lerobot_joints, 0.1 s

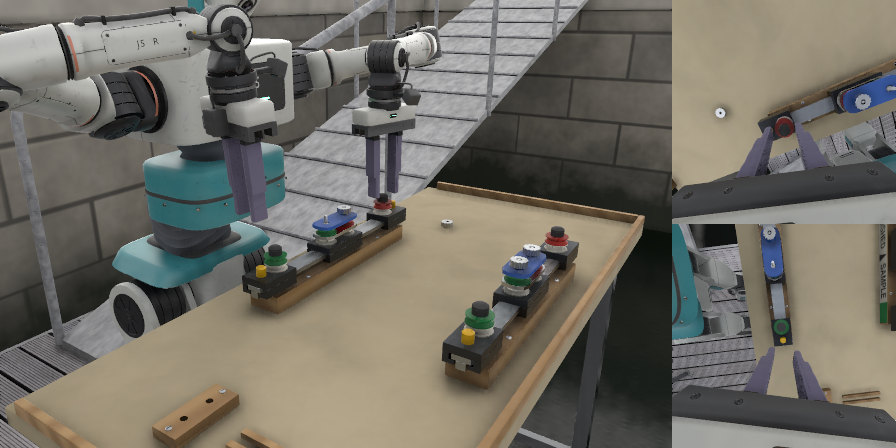R joints 121 61 -98 127 114 -91 -8, 336 -216 178, 2 8 -100, 96 -27 0, 34. L joints 106 48 -95 128 102 -89 64, 339 168 112, 0 0 -100, -26 -97 0, 42. Torso joints 338. Base. Camera 930 -832 463, -54 77 -34, 82 58 -1
{"right_j1.pos": 121.2, "right_j2.pos": 61.1, "right_j3.pos": -98.5, "right_j4.pos": 127.3, "right_j5.pos": 114.1, "right_j6.pos": -91.0, "right_j7.pos": -8.0, "right_grip.pos": 26, "left_j1.pos": 105.7, "left_j2.pos": 48.1, "left_j3.pos": -94.7, "left_j4.pos": 128.0, "left_j5.pos": 102.4, "left_j6.pos": -89.1, "left_j7.pos": 64.1, "left_grip.pos": 33, "t1.pos": 338.3, "forward.pos": 0.0, "left.pos": 0.0, "turn_left.pos": 0.0}

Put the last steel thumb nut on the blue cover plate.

{"right_j1.pos": 121.2, "right_j2.pos": 61.0, "right_j3.pos": -98.5, "right_j4.pos": 127.3, "right_j5.pos": 114.1, "right_j6.pos": -91.1, "right_j7.pos": -8.0, "right_grip.pos": 26, "left_j1.pos": 107.2, "left_j2.pos": 49.6, "left_j3.pos": -93.5, "left_j4.pos": 126.7, "left_j5.pos": 104.6, "left_j6.pos": -91.1, "left_j7.pos": 64.4, "left_grip.pos": 33, "t1.pos": 338.3, "forward.pos": 0.0, "left.pos": 0.0, "turn_left.pos": 0.0}
